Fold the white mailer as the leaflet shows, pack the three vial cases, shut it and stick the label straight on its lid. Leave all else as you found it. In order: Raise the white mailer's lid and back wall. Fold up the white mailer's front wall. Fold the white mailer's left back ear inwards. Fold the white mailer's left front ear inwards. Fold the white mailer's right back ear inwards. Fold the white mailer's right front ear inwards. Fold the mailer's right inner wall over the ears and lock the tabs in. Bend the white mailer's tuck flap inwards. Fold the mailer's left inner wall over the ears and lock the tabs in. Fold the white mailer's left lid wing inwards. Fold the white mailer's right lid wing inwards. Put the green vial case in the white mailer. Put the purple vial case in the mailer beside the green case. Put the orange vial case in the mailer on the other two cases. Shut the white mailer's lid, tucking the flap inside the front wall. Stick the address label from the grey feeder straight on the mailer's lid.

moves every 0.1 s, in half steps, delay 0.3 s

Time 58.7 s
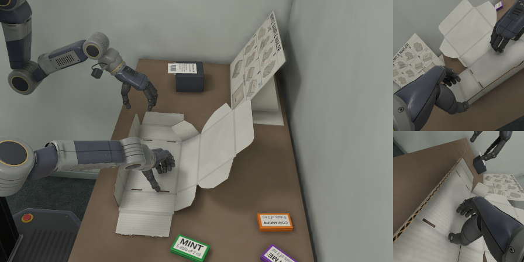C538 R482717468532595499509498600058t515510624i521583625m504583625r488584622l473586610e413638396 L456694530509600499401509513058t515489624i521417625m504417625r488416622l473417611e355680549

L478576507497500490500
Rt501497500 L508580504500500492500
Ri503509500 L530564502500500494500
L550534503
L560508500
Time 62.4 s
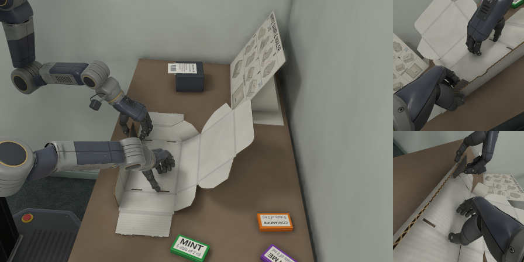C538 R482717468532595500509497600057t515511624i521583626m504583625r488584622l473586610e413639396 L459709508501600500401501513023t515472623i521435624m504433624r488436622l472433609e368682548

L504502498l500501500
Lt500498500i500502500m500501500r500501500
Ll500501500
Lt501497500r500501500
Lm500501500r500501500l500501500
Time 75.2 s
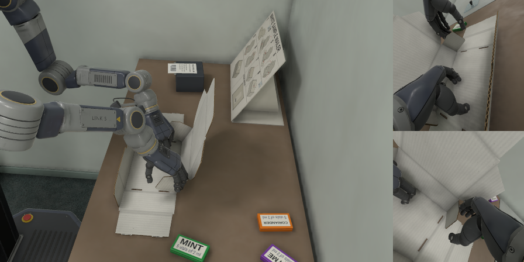C538 R486702455489599500599511504058t515510624i520583626m504583625r488584622l473586610e424610398 L477717498501600500439501579061t517494624i524418625m506418624r490459562l479460556e392679545

R509534542502500468500
R512536533502500472500
R515532523501500478500i501500499
R513526517499500486500i501501499
R511516509500500492500
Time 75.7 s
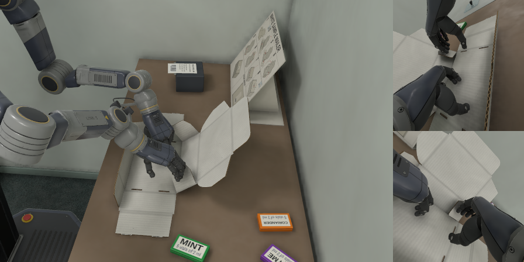C538 R487709467516599501599484504057t515510624i521582626m504583625r488584622l473586610e424626402 L477717498501600500439501579061t517494624i524418625m506418624r490459562l479460556e392678545

hold
Ri500502500
Ri500502501
hold
hold
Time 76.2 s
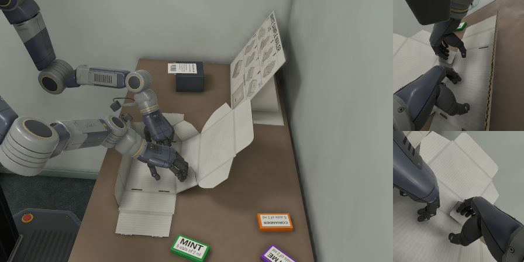C538 R489713469523597501597477504057t515510624i522582625m504583625r488584622l473586610e423632404 L477717498501600500439501579061t517494624i524418625m506418625r490459562l479460556e392678545

hold
R502502500
Ri499501500
hold
hold
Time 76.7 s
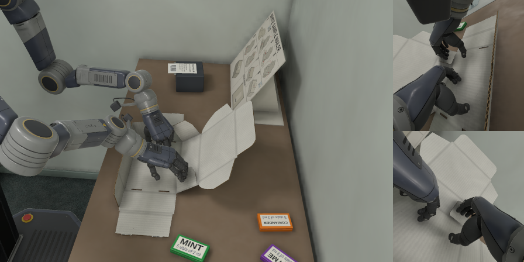C538 R489713469523597501597477504058t515510624i522583626m504583625r488584622l473586610e423632404 L477717498501600500439501579061t517494624i524418625m506418624r490459562l479460556e392678545

R497478488501500510500e507464490
R497454476499500518500e511430479
R504446466497500524500
R512452463498500530500
R524454461500500528500i500499500
R530456462499500522500
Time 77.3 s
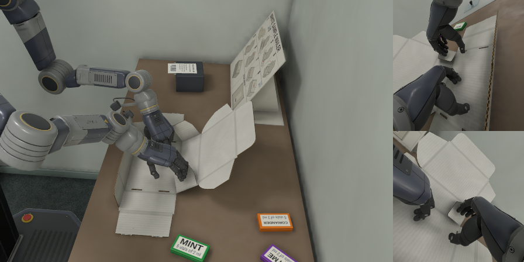C538 R489705464512599500599488504058t515510624i521584626m504583625r488584622l473586610e425620401 L477717498501600500439501579061t517494624i524418625m506418624r490459562l479460556e392678545

R520462465501500514500e498452494 Le492504500
R496470470500500504500e487468481
R453484477500500496500e470482460
R417496483500500492500e459492448
R399502486500500492500e453508447
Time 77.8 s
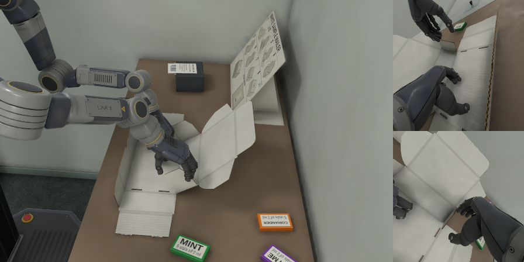C538 R492695454495600500600505504058t515510624i521583626m504583625r488584622l473586610e425605399 L477717498501600500439501579061t517494624i524418625m507418624r490459562l479460556e392678545

R399502488502500492500e447520445 Lm500500501l500500501
R399504488502500492500e441528449
R399502488499500490500e439526452
R399502488500500492500e437526456
R401502490500500492500e433532460 L492532506
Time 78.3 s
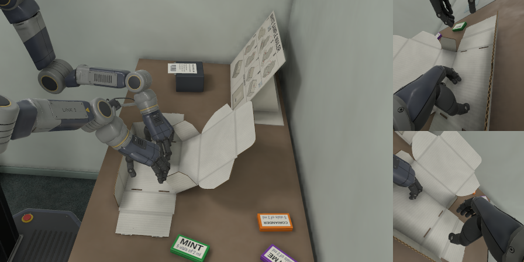C538 R469694450503600500600497504058t515510624i521583626m504583625r488584622l473586610e411607384 L477717498501600500439501579061t516494624i524418625m506418625r490459562l478460557e392678545

R401504488500500492500e430532464
R407506490500500492500e428534470 L492534506t499497500r500501501
R436538494499500490500e441554484
R472570498501500488500e458570499
R504578498499498490500e476564507 Lm500499500
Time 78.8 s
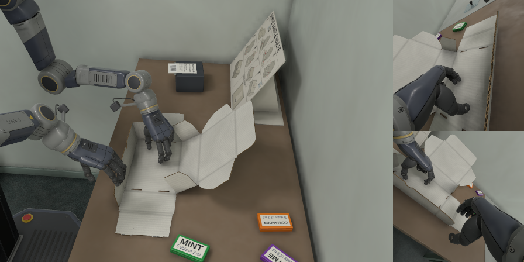C538 R442694446512599501599488504058t515510624i521583626m504583625r488584622l473586610e391616373 L477717498501600500439501579061t516494624i524418625m506418625r490459562l478460557e392678545

R526566498500498494500e493548512 Li500499500
R546536497e515518511 Lr500500501l501501501
R560508496e533492508
R564494502498500508500
R565490512499500514500
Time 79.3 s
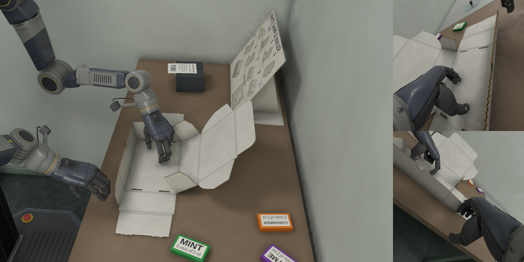C538 R441711444521598501598479504058t515510624i521583626m504583625r488584622l473586610e387630375 L477717498501600500439501579061t516494624i524418625m506418625r490460564l478460557e392678545

R560488528499500516500
R551490541499500518500 Lm500499501
R541492552499500518500i501502500e581468547
R531492554499500516500e571476550
R516496537499500510500
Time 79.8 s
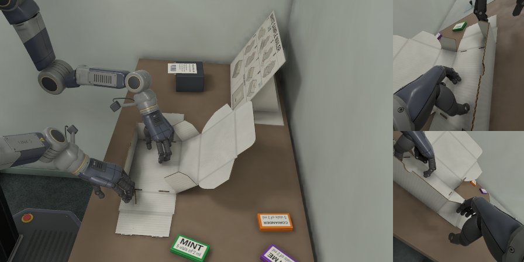C538 R455709448510599501599490504057t515510624i520582626m504583625r488584622l473586610e404623381 L477717498501600500439501579061t516494624i524418625m506418624r490460564l479461558e392678545

Ri501502499 Lr500500501
L492532506
hold
Ri500501500
hold
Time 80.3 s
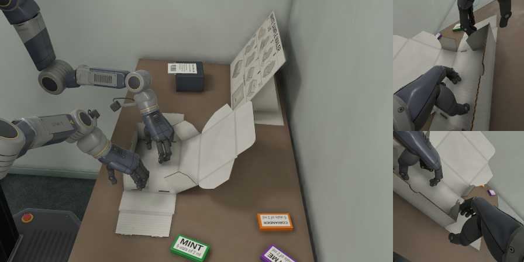C538 R460708456501600500600499504058t515510624i521584625m504583625r488584622l473586610e414620388 L478717498501600500439501579061t517494624i524418625m507418624r490460565l479461558e392678545

hold
Ri500500501
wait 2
R503502516t500509500i500491500m500492500r500492500l500493500
R504502530t500513500i500489500m500488500r500488500l500490500
R502504534i500489500m500488500r500488500l500490499
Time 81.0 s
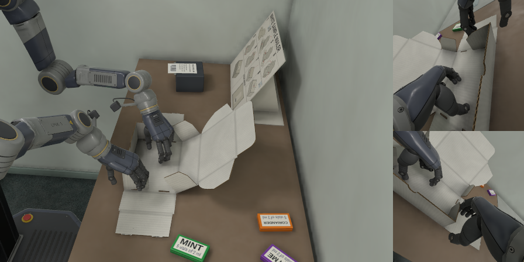C538 R460708456501600500600499504058t515510624i521584626m504583625r488584622l473586610e414620388 L478717498501600500439501579061t517494624i524418625m507418625r490460565l479461558e392678545

R500504532t500510500i500487500m500488500r500488500l500491499
R498502530t500499500i500491500m500495500r500494500l500490500
R496502528t501496500i500493499m500495500r500494500l500495500e515506519
R493502524t501502499i500498499m500500499r500494500l500494500
R493502518t501509499i500497499m500499499
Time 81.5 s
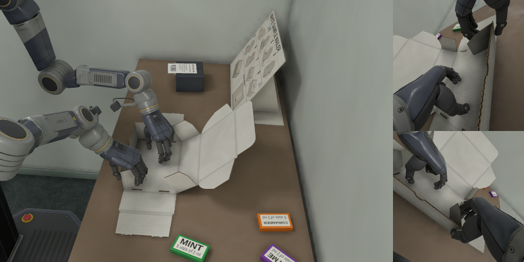C538 R460708463501600500600499504031t514522624i521570626m504568626r488569622l473572609e418624393 L478717498501600500439501579061t517494624i524418625m507418625r490460565l479461558e392678545

R493502514
R495502514t500505499m500499500l500498500
R497502512t501503499i500496499m500498500r500498500l500497500
R498502508t500502500m500498500
R500500506
